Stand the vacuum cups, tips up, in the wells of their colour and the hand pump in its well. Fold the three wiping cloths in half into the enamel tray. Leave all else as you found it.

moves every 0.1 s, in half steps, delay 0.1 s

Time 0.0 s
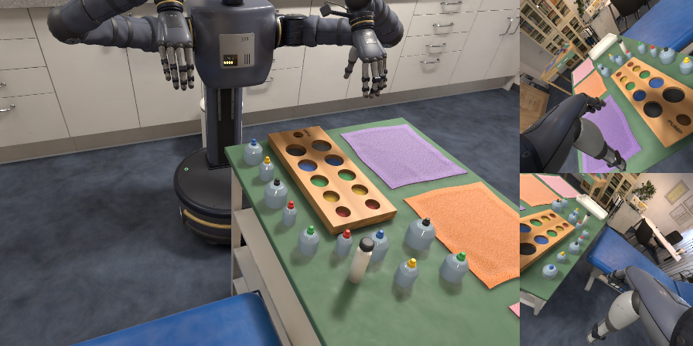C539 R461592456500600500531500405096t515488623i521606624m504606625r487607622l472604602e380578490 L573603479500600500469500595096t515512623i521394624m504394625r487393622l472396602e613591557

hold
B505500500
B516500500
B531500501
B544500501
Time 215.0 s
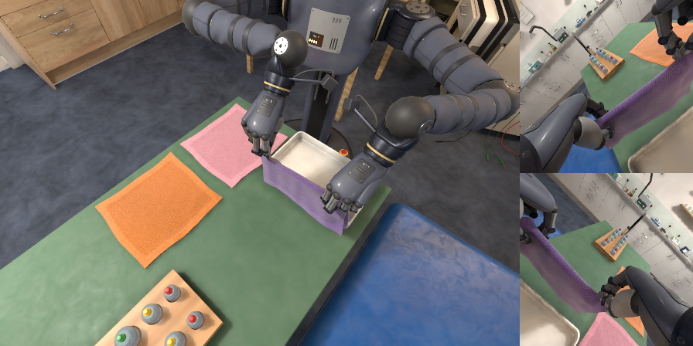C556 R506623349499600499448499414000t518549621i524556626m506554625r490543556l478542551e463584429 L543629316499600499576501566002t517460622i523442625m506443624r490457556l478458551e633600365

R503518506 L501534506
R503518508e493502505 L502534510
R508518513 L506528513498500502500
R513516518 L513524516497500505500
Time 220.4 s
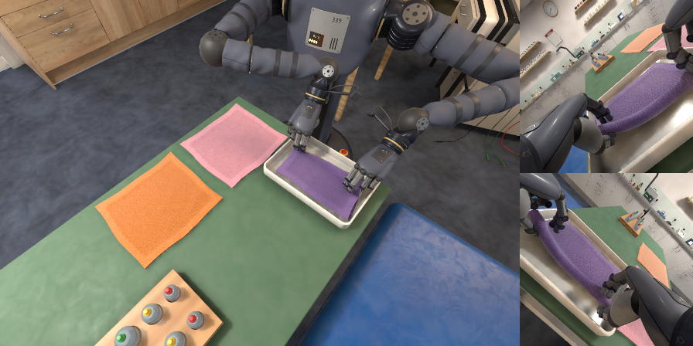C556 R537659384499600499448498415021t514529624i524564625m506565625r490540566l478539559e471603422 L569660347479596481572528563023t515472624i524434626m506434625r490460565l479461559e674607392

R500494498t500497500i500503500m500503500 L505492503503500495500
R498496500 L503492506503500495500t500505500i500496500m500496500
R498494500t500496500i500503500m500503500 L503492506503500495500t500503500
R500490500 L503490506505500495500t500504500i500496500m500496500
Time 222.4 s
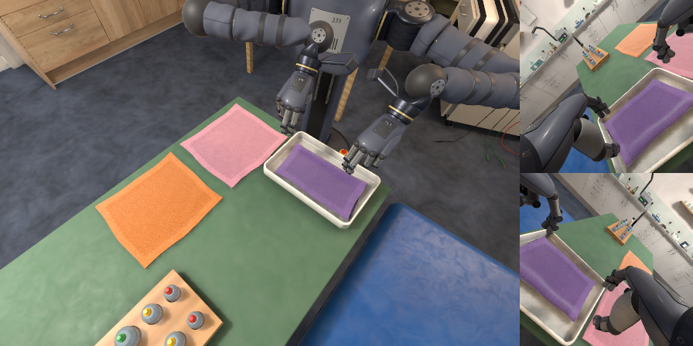C556 R526634382499600499448499414056t514511624i524582625m506582625r490540566l479539560e463584429 L564634349498600498575503566056t515489624i524417626m506418625r490460566l478461560e662603380

L498496500
hold
R500502500
hold
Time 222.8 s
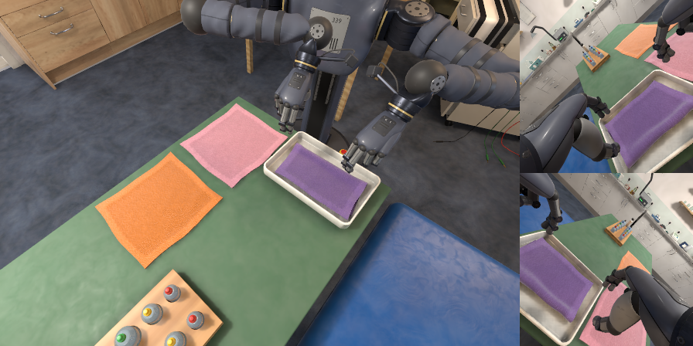C556 R526632382499600499448498415057t514511624i524582625m506582625r490540566l479539560e462583430 L564632349498600499575502566057t515489624i524417626m506418625r490460566l478461560e660603379

hold
R485502507 L487502506
R470504514 L472504511
R455506519 L455506519e463502474
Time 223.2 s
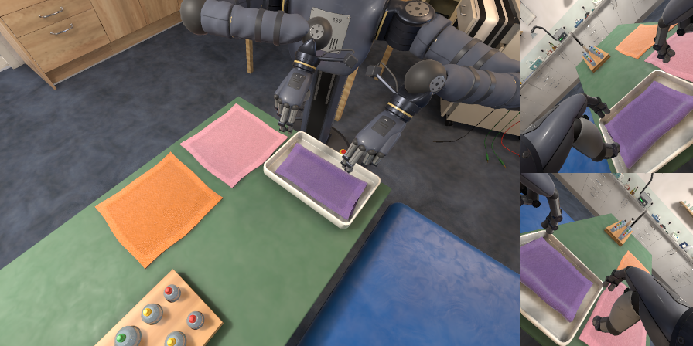C556 R524632382499600499448498414057t514511624i524582625m506582625r490540566l479539560e461583430 L563632349498600499575502566057t514489624i524417626m506418625r490460566l478461560e659603378

R443508523 L442508525e451500468
R434510528 L432510531
R427510534 L427510534
R425510534e440510570 L425510534
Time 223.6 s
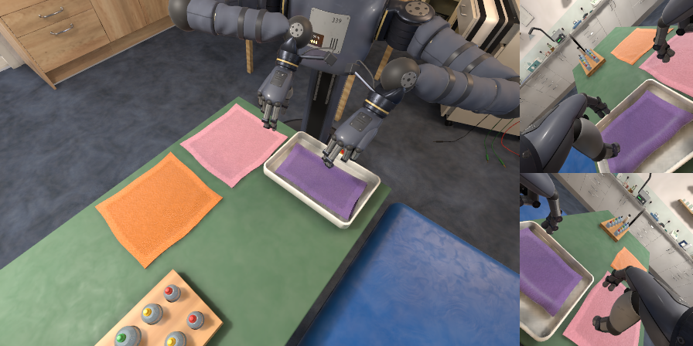C556 R512634387499600498448498414057t514511624i524582625m506582625r490540566l479539560e450585439 L551634354498600499575502566057t515489624i524417626m506418625r490460566l478461560e649604371

R425512532e443508576 L423510535
R423510533e448512581 L423510535
R423512535e451516586 L423510535
R425512534e458514589 L425510532
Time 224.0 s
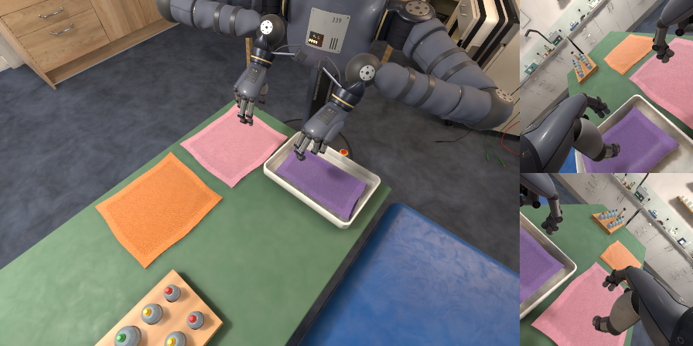C556 R495636395499600499448498414057t514511624i524582625m506582625r490540566l479539560e438588456 L534636362498600499575502566057t515489624i524417626m506418625r490460566l478461560e631606364

R425510534e464512592 L425510534
R425508532e469516595 L425512534
R425510532e477516594 L425510534
R429512532e484510590 L429510532
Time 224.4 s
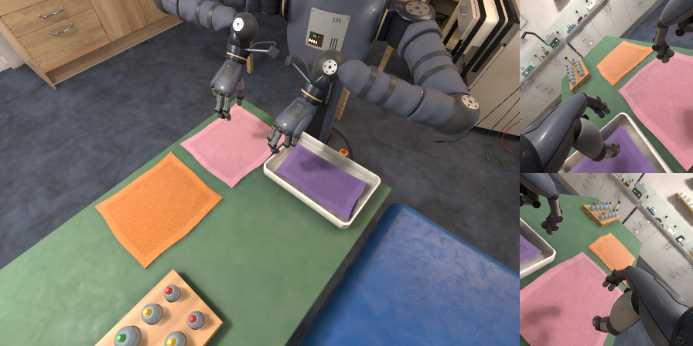C556 R479639402499600499448498414057t514511624i524582625m506582625r490540566l479539560e430591477 L517639370498600499575502566057t515489624i524417626m506418625r490460566l478461560e612607362

R436512528 L436512528
R453516521 L451516521
R468520514 L466520514
R481526508 L481526510
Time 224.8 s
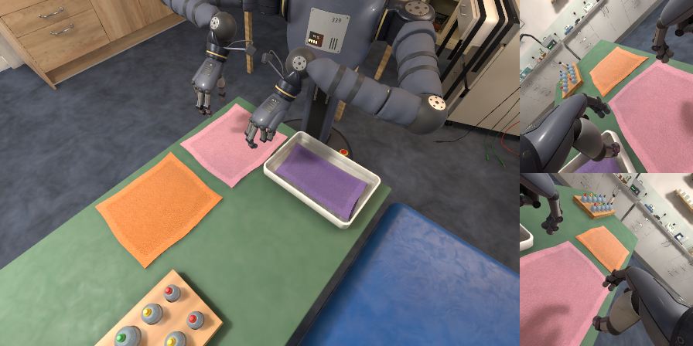C556 R465642408499600499448498414057t514511624i524582625m506582625r490540566l479539560e427594494 L503642376499600499575502566057t515489624i524417626m506418625r490460566l478461560e597608363

R491528504 L493530505
R496530503 L498530500
R500530500 L500530500
R502526500 L500528500
